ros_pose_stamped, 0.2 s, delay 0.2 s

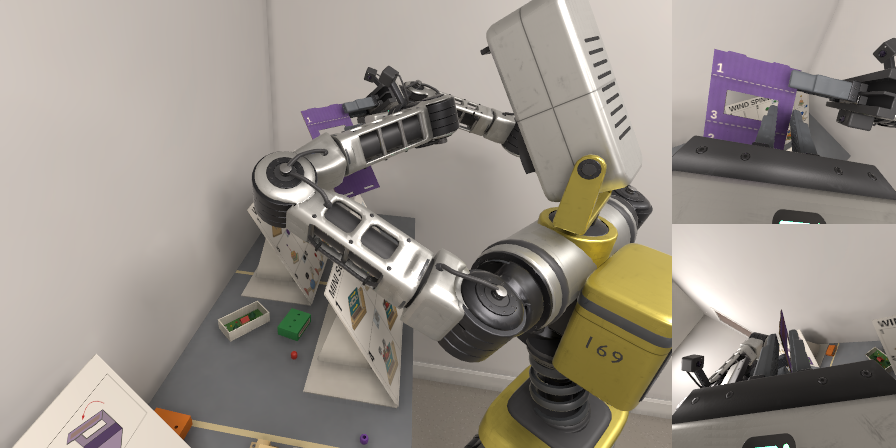R 514 49 492, -1 100 0, 76 0 -65, 16. L 470 57 464, 94 0 -34, 0 -100 0, 20. Base. Camera -128 605 710, 66 -56 -50, -63 -77 3
right_pose: {position: {x: 0.5137, y: 0.0488, z: 0.4921}, orientation: {x: -0.642, y: -0.298, z: -0.294, w: 0.642}}
right_gripper: {position: 0.0160}
left_pose: {position: {x: 0.4696, y: 0.0575, z: 0.4635}, orientation: {x: 0.819, y: 0.002, z: 0.574, w: 0.000}}
left_gripper: {position: 0.0197}
base: {forward: 0.0000, left: 0.0000, turn_left: 0.000}

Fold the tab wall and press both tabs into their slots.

right_pose: {position: {x: 0.5135, y: 0.0582, z: 0.4923}, orientation: {x: -0.642, y: -0.298, z: -0.293, w: 0.643}}
right_gripper: {position: 0.0069}
left_pose: {position: {x: 0.4696, y: 0.0571, z: 0.4633}, orientation: {x: 0.818, y: 0.002, z: 0.575, w: 0.000}}
left_gripper: {position: 0.0137}
base: {forward: -0.0002, left: -0.0001, turn_left: 0.000}
